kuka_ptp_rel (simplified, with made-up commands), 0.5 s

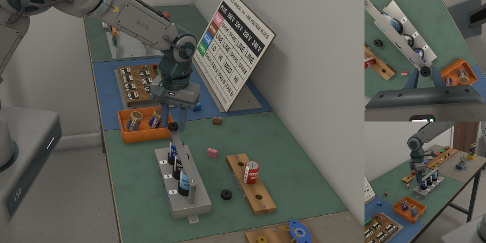R joints 21 32 50 108 -30 54 -35, 511 136 968, 0 0 -100, -98 20 0, 34. Torso joints 515. Base. Camera 620 -697 1592, -8 80 -59, 99 14 4

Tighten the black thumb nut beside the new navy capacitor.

PTP_REL {A1 7.92, A2 7.75, A3 13.50, A4 -0.06, A5 -11.35, A6 5.86, A7 -50.38}
SET_torso({t1 0.8})
